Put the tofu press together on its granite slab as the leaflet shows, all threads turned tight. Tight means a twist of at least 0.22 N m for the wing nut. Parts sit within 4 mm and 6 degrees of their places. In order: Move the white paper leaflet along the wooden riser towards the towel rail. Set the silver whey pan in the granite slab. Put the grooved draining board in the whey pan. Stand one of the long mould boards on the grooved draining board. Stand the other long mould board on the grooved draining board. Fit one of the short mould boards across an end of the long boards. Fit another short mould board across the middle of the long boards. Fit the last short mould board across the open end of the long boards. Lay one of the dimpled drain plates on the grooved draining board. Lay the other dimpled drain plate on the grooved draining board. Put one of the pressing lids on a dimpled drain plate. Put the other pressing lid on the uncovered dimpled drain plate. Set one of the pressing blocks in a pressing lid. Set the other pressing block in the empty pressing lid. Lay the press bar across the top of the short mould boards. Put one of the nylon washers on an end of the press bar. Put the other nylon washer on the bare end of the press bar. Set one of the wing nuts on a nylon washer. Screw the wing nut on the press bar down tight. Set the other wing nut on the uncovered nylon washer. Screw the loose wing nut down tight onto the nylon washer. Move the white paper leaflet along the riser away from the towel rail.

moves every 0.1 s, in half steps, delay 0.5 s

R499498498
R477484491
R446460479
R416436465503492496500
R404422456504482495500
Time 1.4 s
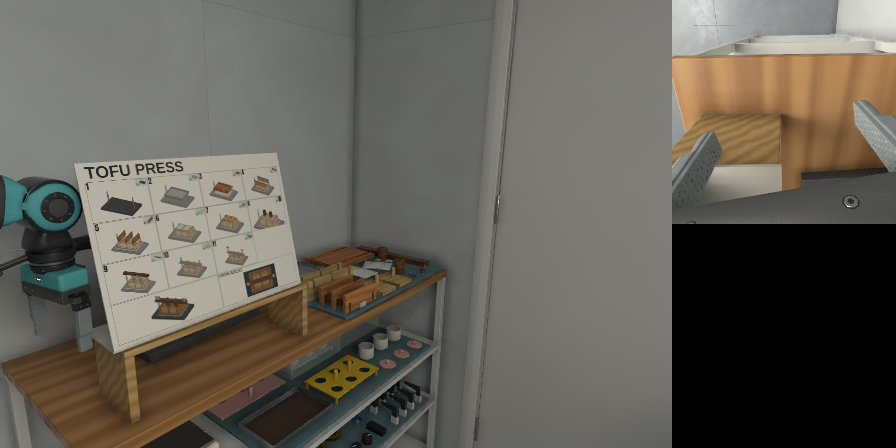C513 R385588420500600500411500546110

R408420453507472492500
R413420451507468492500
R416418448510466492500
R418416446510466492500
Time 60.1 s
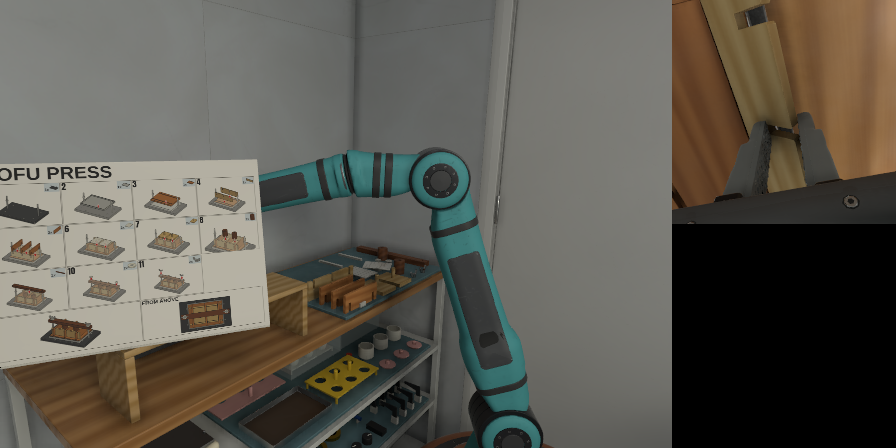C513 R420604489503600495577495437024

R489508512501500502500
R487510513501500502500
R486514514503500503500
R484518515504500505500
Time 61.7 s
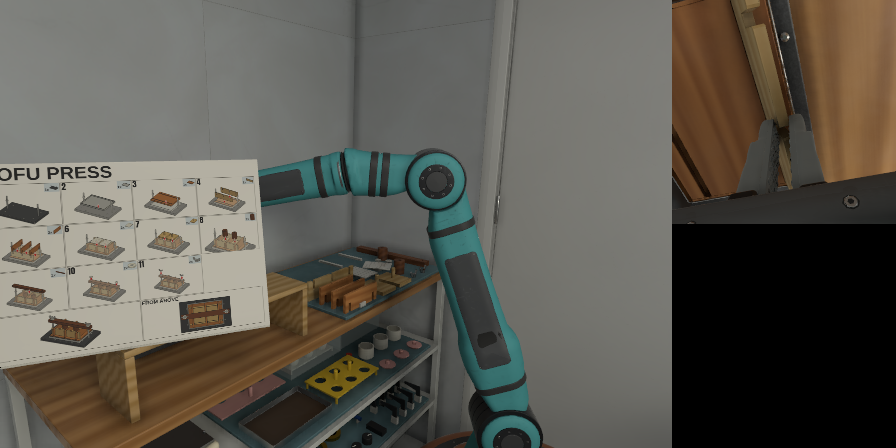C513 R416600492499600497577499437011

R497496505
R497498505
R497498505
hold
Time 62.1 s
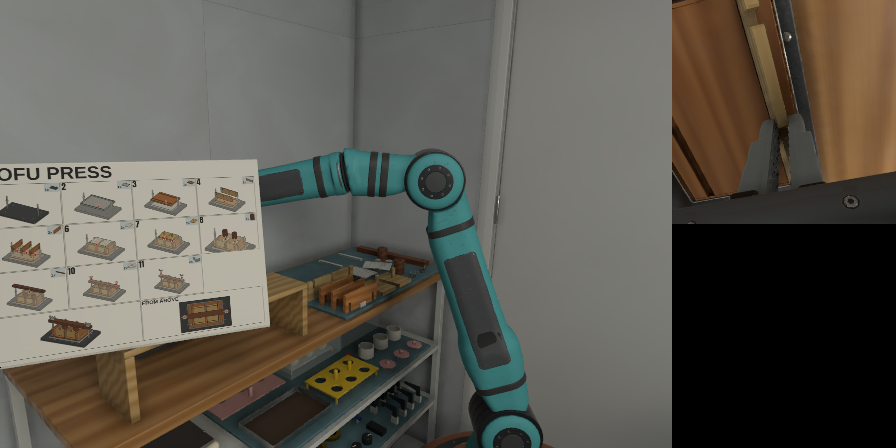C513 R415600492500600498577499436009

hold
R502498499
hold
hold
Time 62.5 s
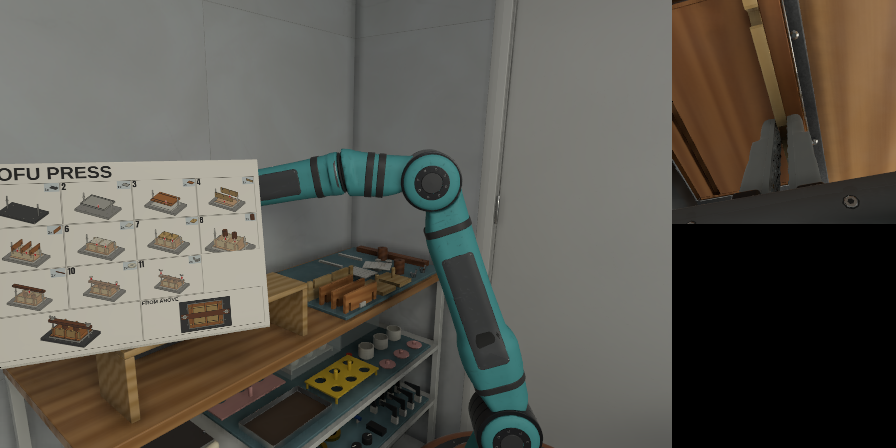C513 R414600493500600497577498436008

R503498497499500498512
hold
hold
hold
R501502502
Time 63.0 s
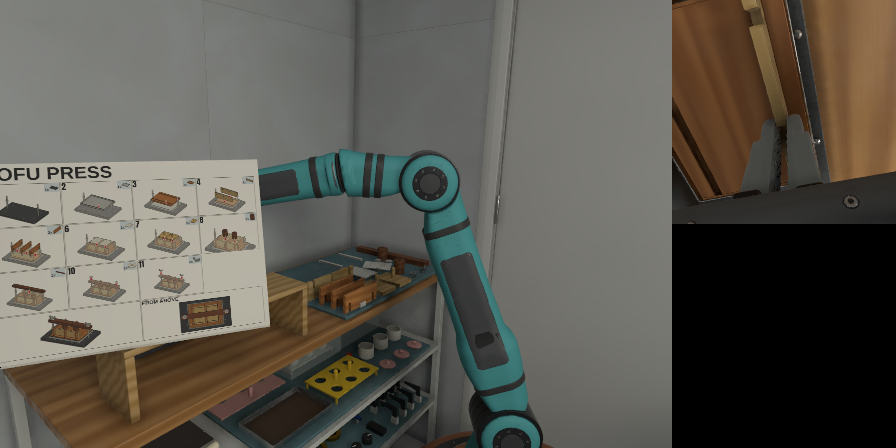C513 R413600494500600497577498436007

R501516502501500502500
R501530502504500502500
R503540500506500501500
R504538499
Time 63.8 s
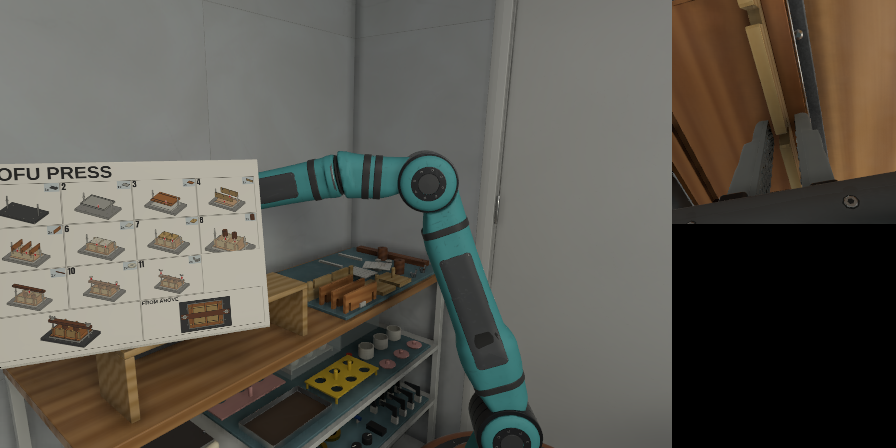C513 R413604494501600498577498436019

hold
R503496500500500500481
hold
hold
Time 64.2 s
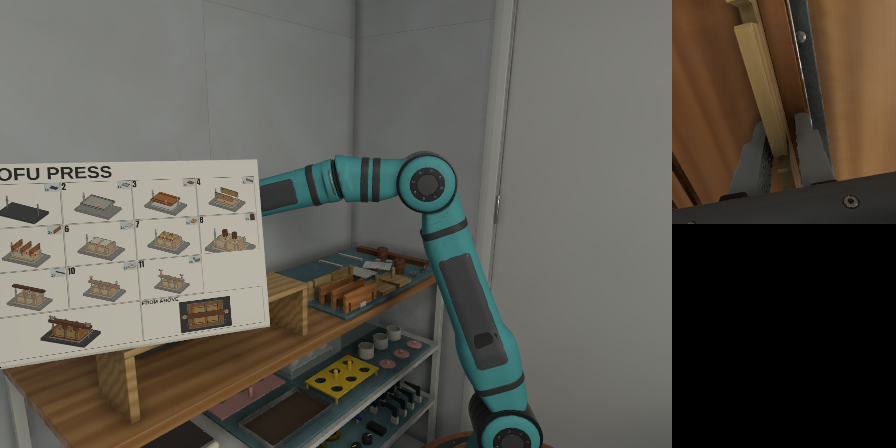C513 R413609494501600499577499436019

hold
hold
hold
R506496498
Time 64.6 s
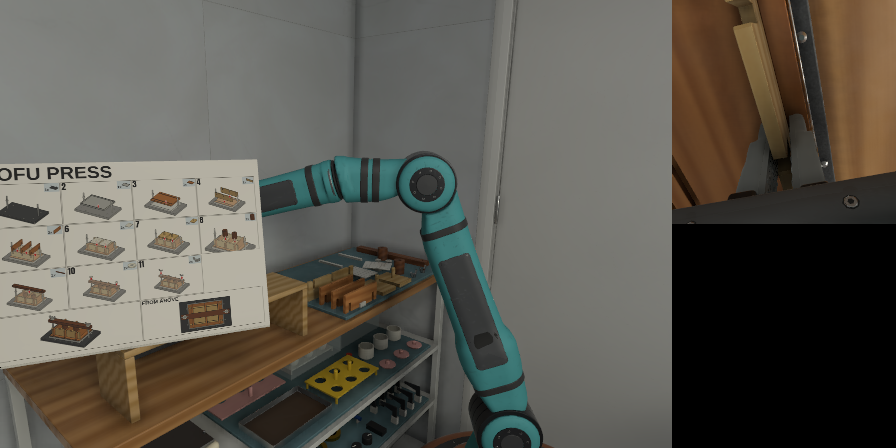C513 R413609494501600499577499436008

R509498495
R512498493
R515498490
R518498487
R523498484
R524498482
R526498481
R527498480
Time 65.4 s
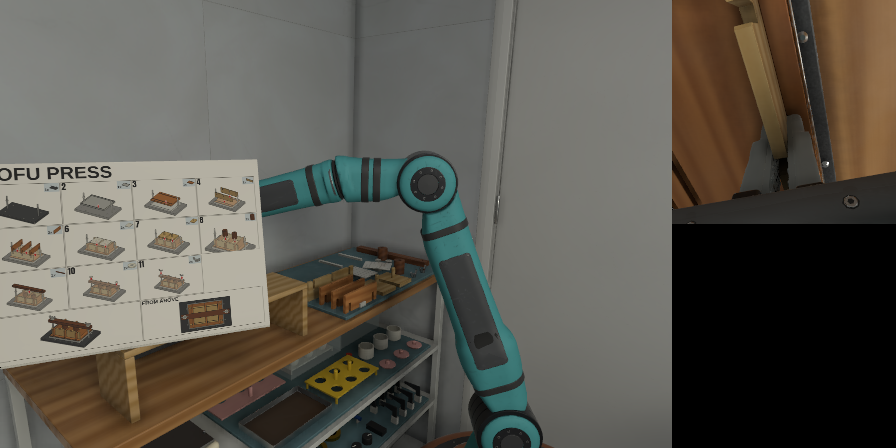C513 R413609494500600500577500436008

R527498480
R501496502500500500500
hold
hold
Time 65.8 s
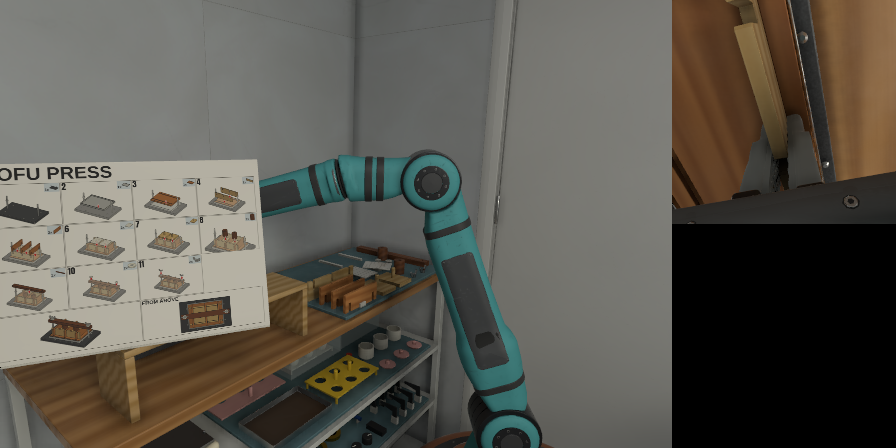C513 R414609493498600501577502436008

R498498501
hold
hold
R504498499501500502500
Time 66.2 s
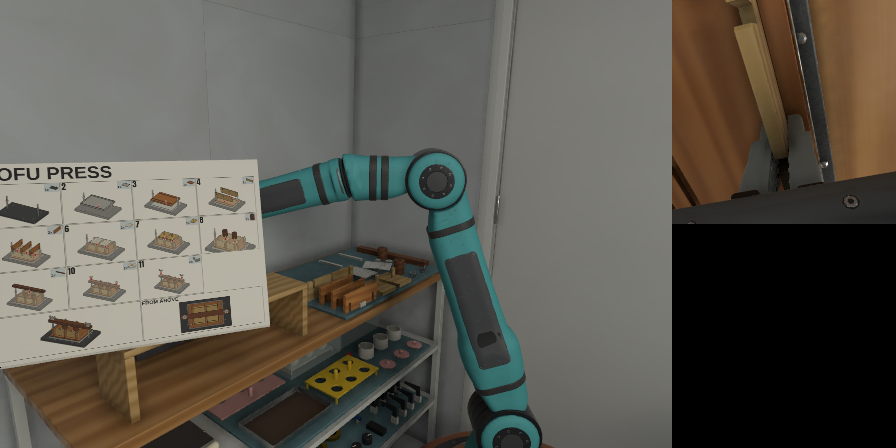C513 R416609492498600502577503436008

R506498498503502503500
R509498495
R512496493
R515498490500500500500
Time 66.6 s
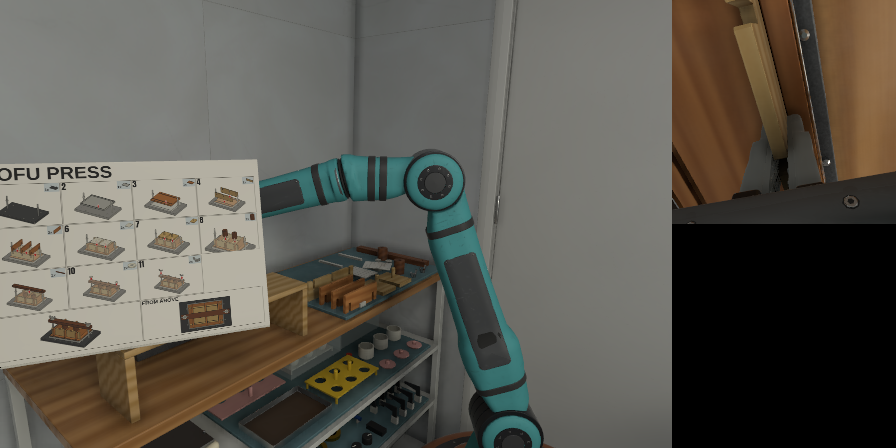C513 R415609492498600501577502436008

R517498489
R521498485
R523498484
R524498482
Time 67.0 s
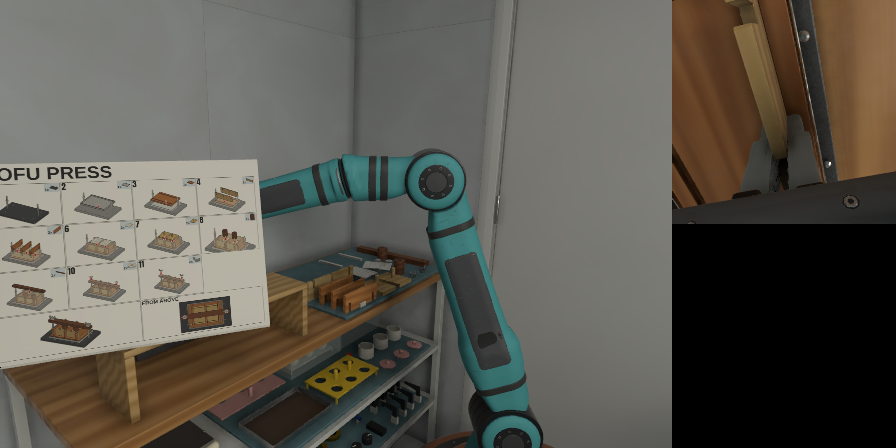C513 R416609492497600502577504436008

R526500481
R525500479
R525500479
hold
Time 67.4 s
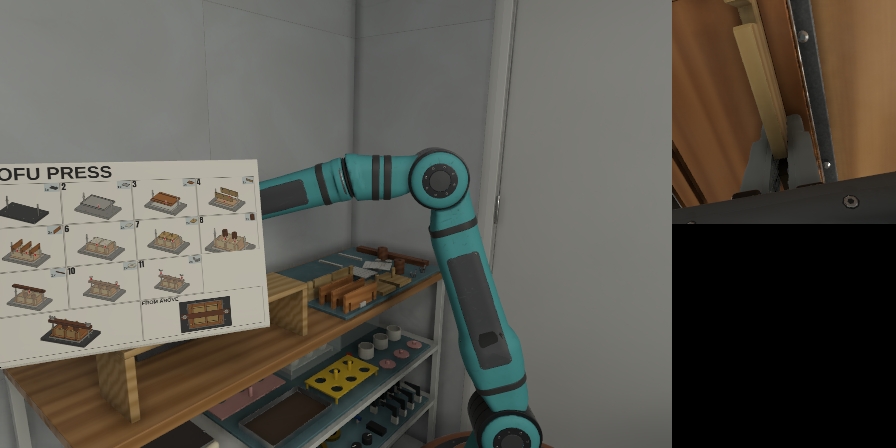C513 R416609492495600504577506436008

R517500486
R511502491
R505500496
R498500501
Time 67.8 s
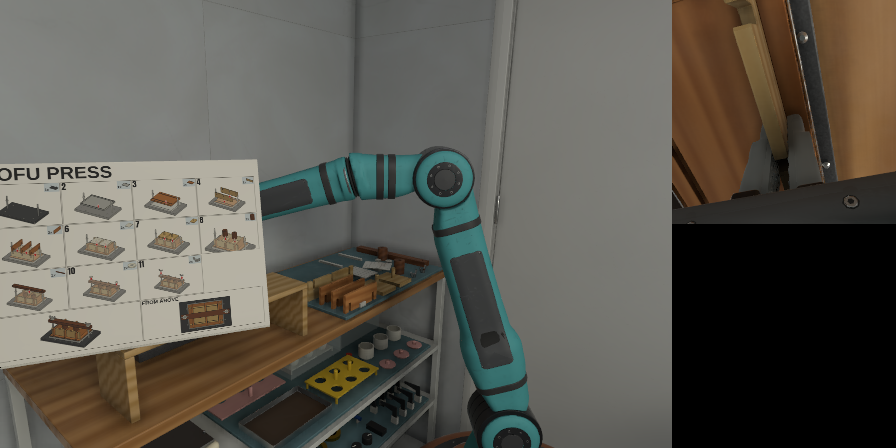C513 R418609491494600505576508436009

R495500504
hold
hold
hold
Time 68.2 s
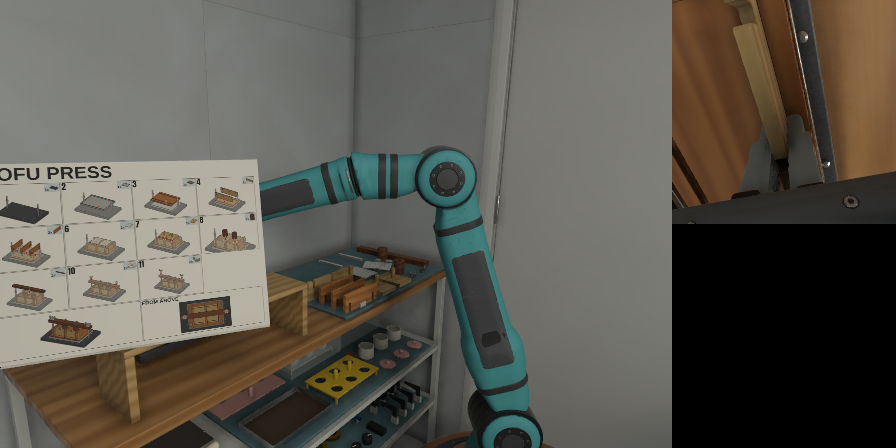C513 R418609490495600504576506436008

hold
hold
hold
hold
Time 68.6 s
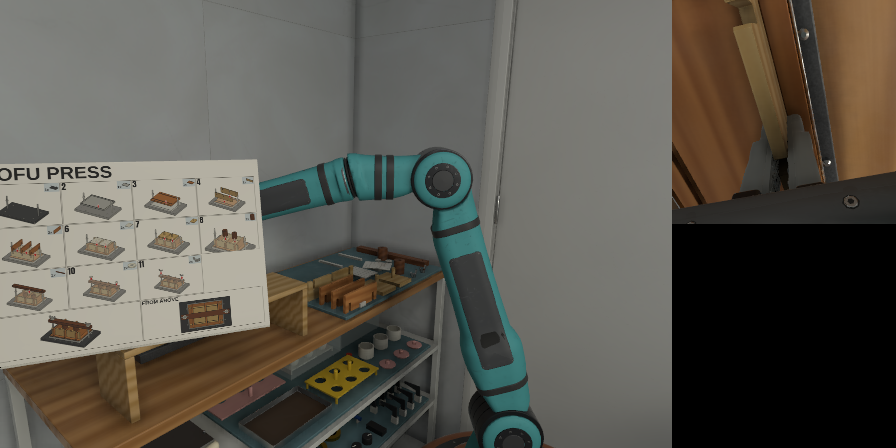C513 R418609490497600502577503436008

R503496503
hold
R501496504
hold
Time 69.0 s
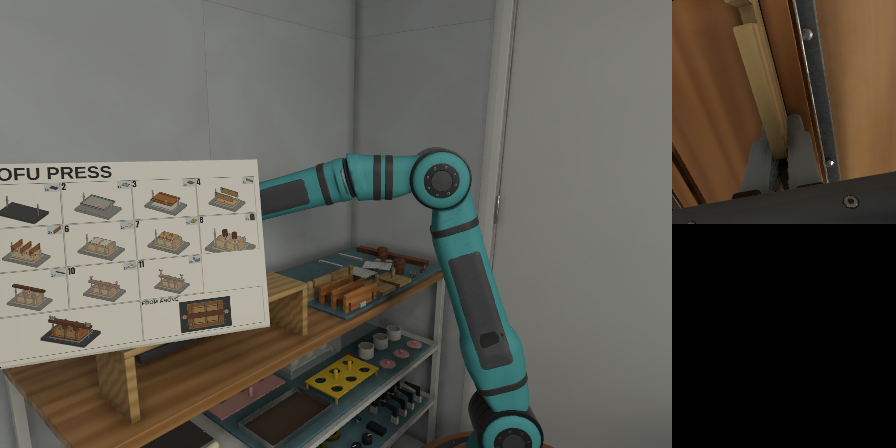C513 R418609490497600502577503436008

hold
hold
R503498500500500500512
hold
hold
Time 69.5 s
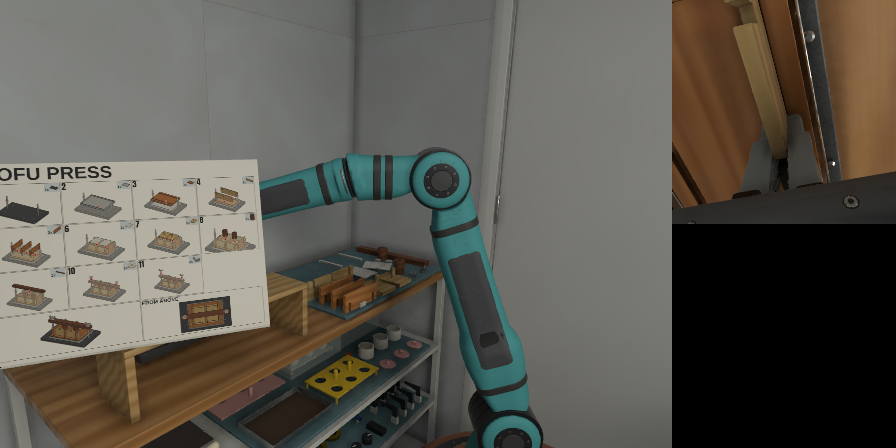C513 R418609491497600502577503436008

hold
R504492499
R504470499
R503444497
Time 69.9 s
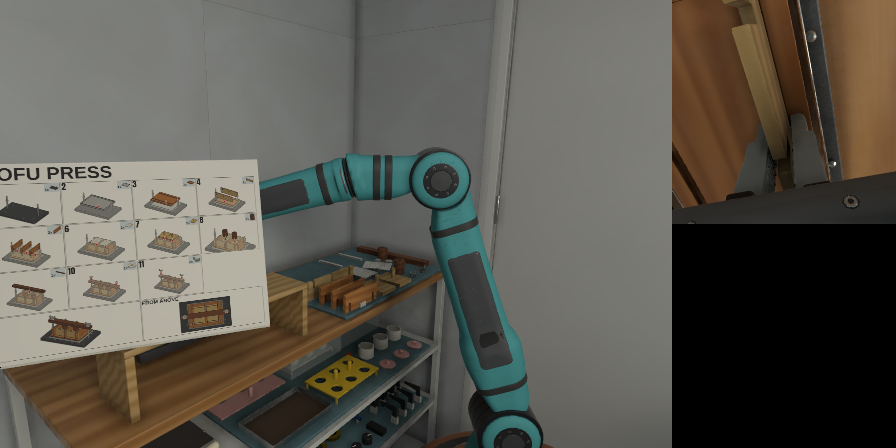C513 R417609491498600502577503436020

R503424497
R506416500
R510406515
R520398533
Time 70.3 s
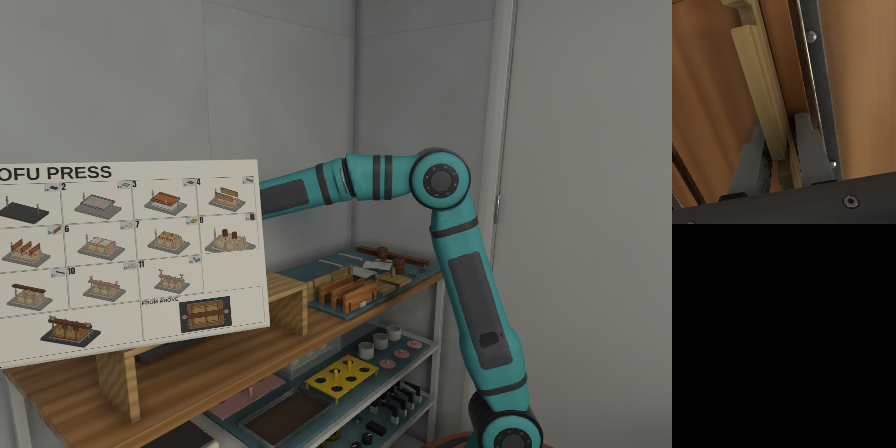C513 R418609491498600502577503436020

R542412559
R565440578
R587474589
R597494588
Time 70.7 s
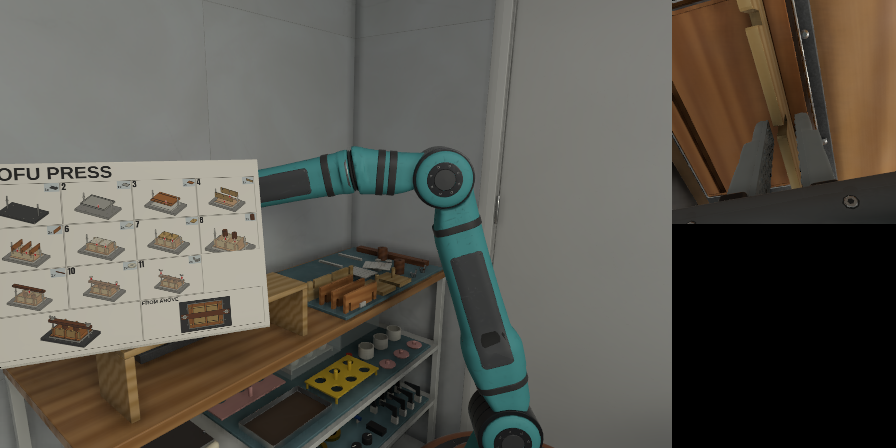C513 R418598491497600502577503436020

R603508583499500498500
R606514580500500497503
R608520579
R608522576
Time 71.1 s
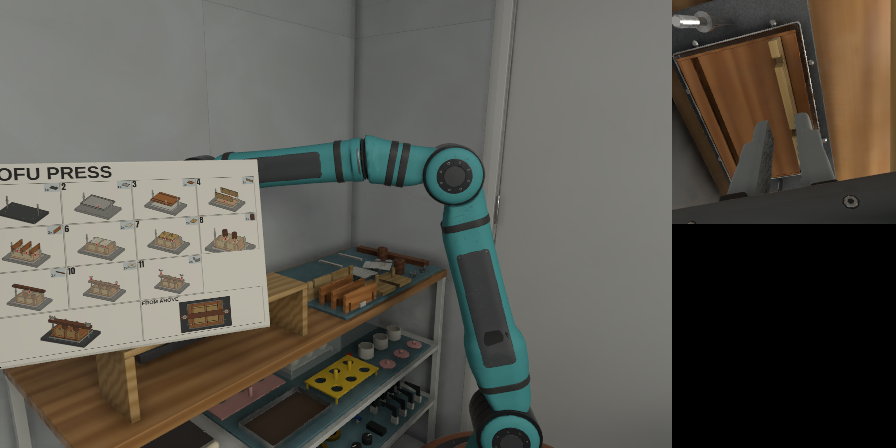C513 R427584503497600502577503436020

R608524574
R608524574499500498500
R610526572
R610526572
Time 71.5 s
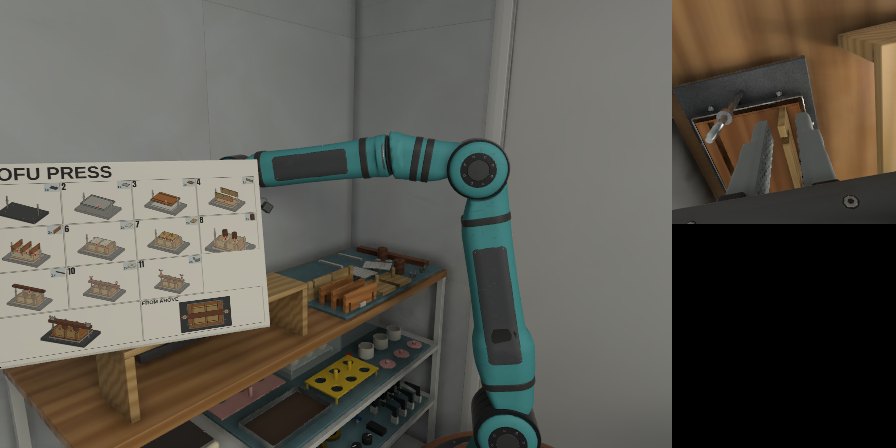C513 R444586517498600501577502436023

R611526571
R611526571500502497500
R611526571
R609526571
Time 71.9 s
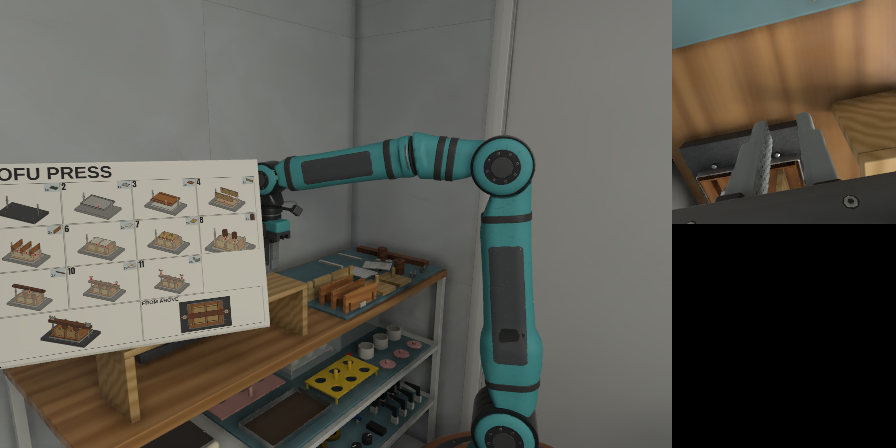C513 R462591529499600501577502436023

R607526572
R602524568
R573518549
hold
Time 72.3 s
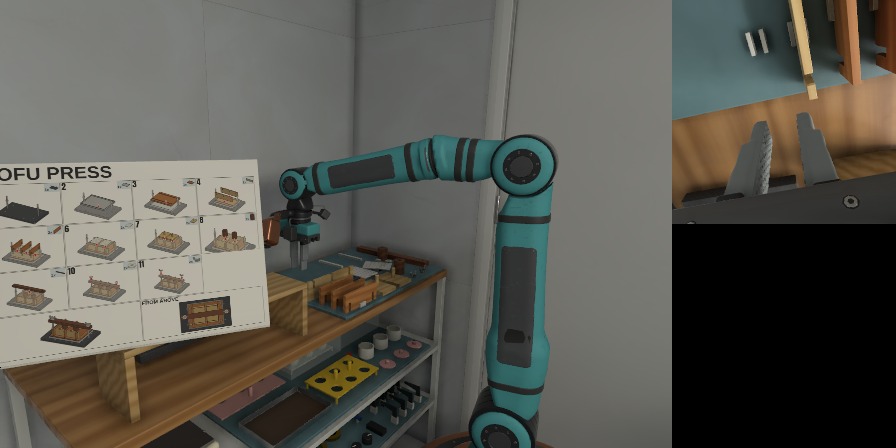C513 R481596542499600500576501436023

hold
hold
hold
hold
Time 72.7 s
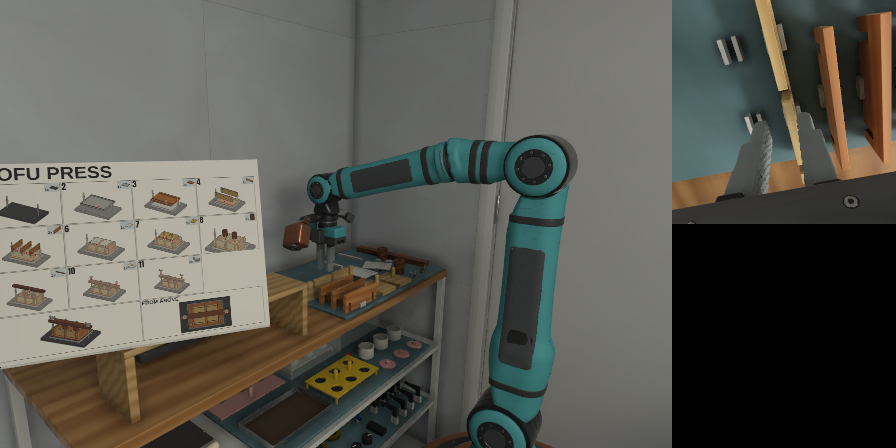C513 R498600553499600500576501435023

hold
hold
hold
R503498497
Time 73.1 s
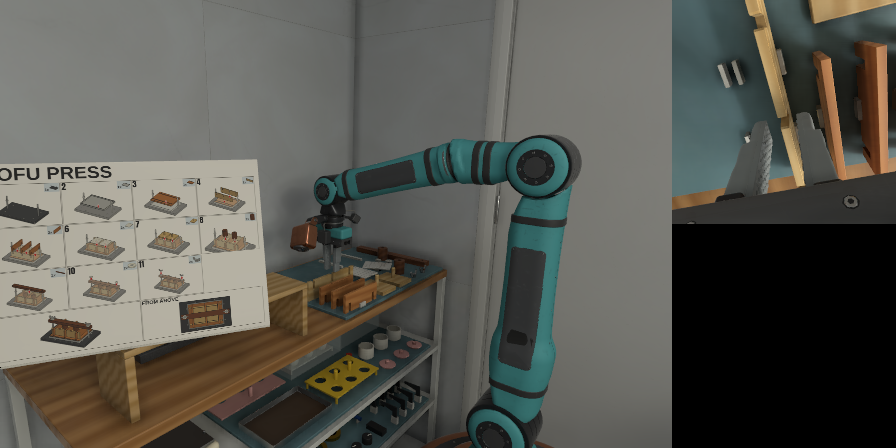C513 R499601554500600501576500435023

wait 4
R500520500500498500500
R498540501
R498554501
R500546500
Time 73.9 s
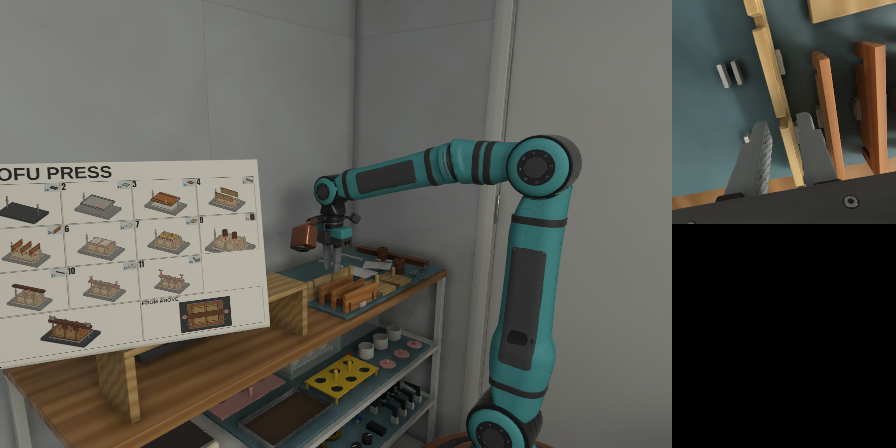C513 R499601554500600501576500435023

R502534499
R502520499
hold
hold
hold
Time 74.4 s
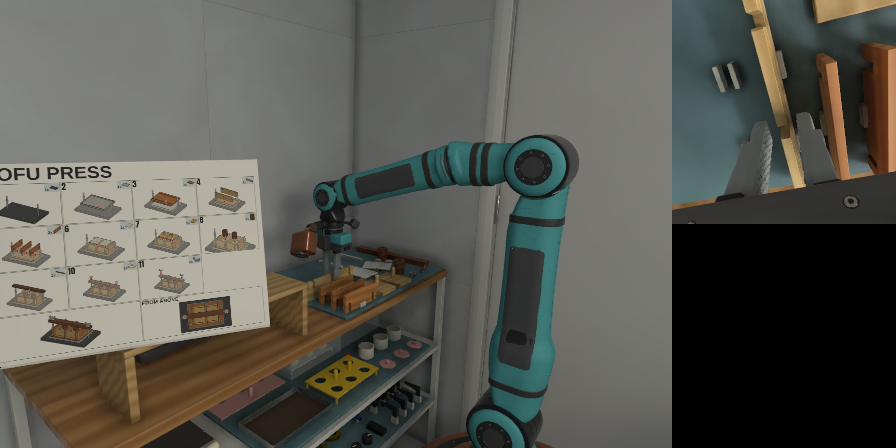C513 R498607554500600501577500436023

R502498499500500500477
hold
hold
hold
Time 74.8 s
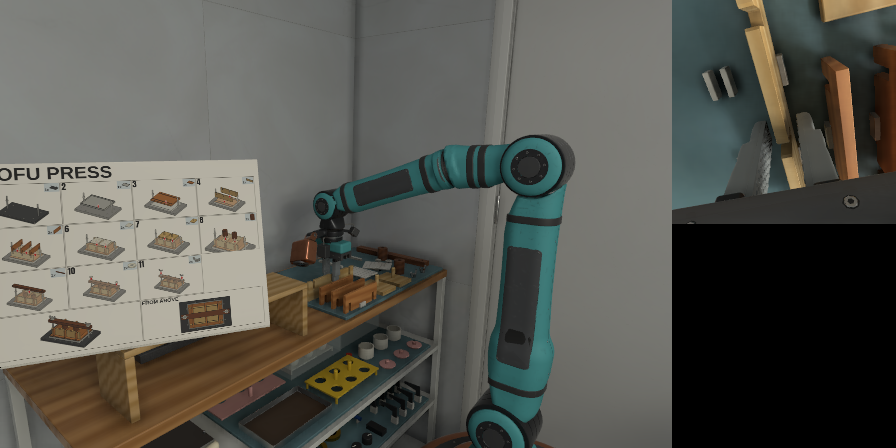C513 R498611554500600501577500436023

hold
hold
R502474499
R497450497
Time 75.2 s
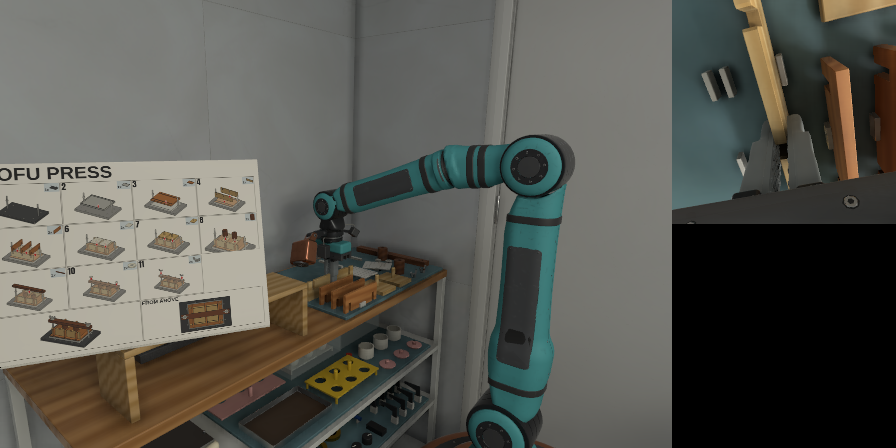C513 R498611554500600500577500436008

R470426486
R436418473501500502500
R407418463501500502500
R394420464503500503500
R391420466502500506500
R389424468504500507500
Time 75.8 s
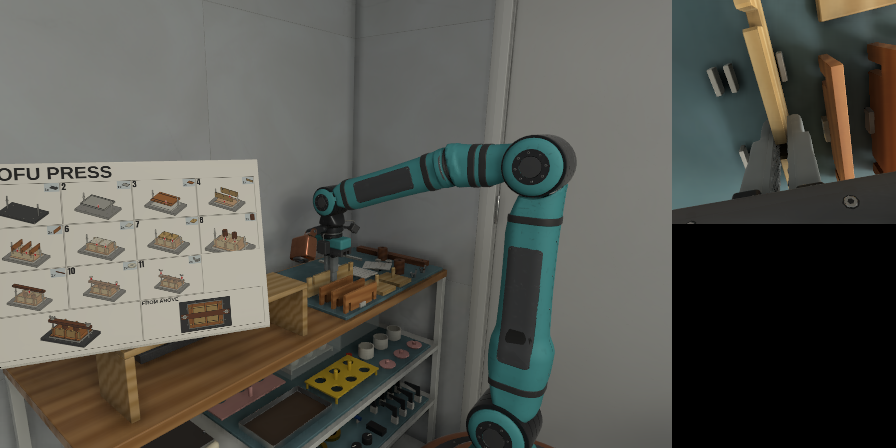C513 R497605553500600501577500436008

R386426468504500507500
R384432465505500506500
R381438464505500506500
R378448461505500506500
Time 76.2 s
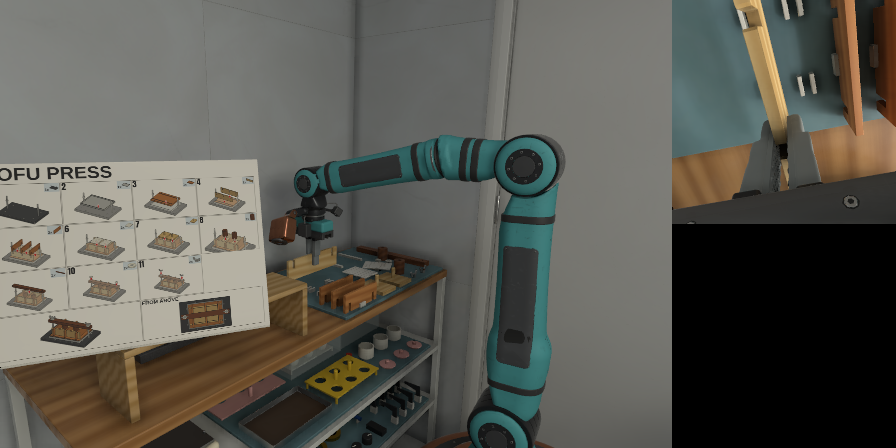C513 R481592548499600502577502436008

R377460457504500507500
R375472451504500507500
R375488446504500507500
R378504443505500506500
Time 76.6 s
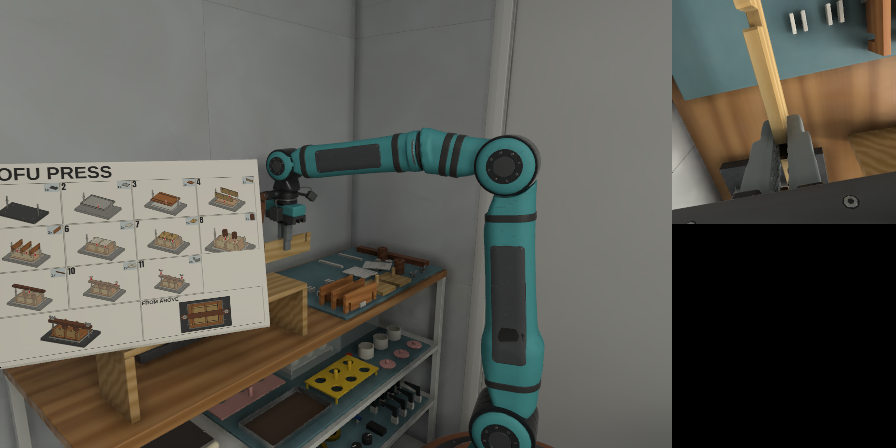C513 R461580542496600505576506436008

R384522438505500506500
R390536436504500507500
R395548432505500509500
R402560431
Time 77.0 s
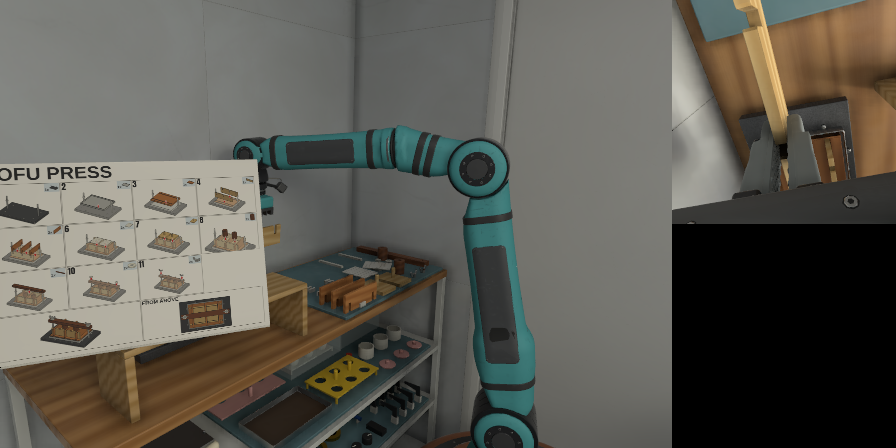C513 R439575534492599507576510436008

R407570432504498507500
R415576431504498507500
R424580433504498507500
R434578438505500506500
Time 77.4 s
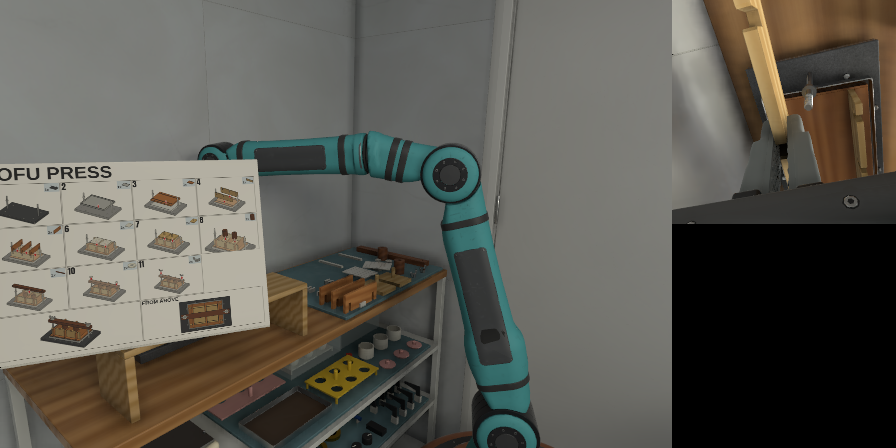C513 R419580524489599510575515436008

R458556460
R479528478
R498504494498500501500
R504494499
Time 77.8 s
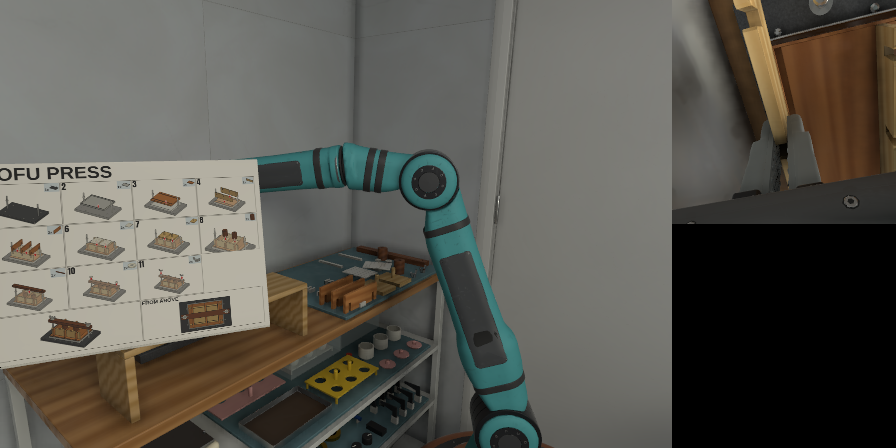C513 R404593512486598513575519437008

hold
R503498500
R504504502
R504512502502500499500
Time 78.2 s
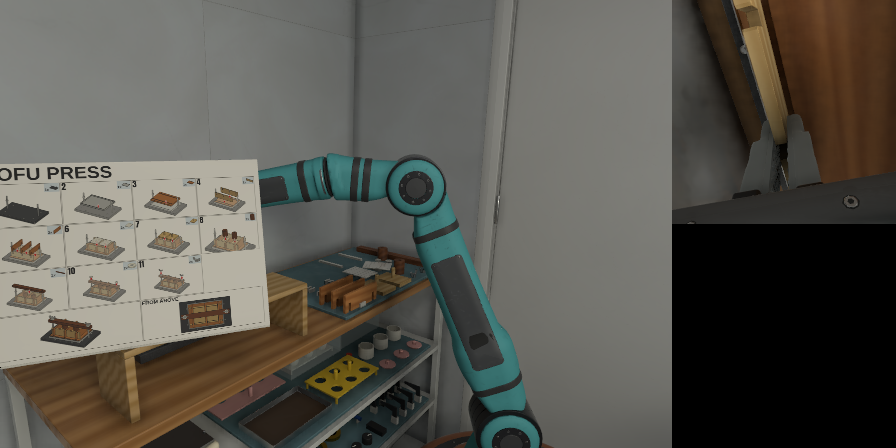C513 R398601507484598514575521437008

R504514502
R503512500
R503508500
R503506500
hold
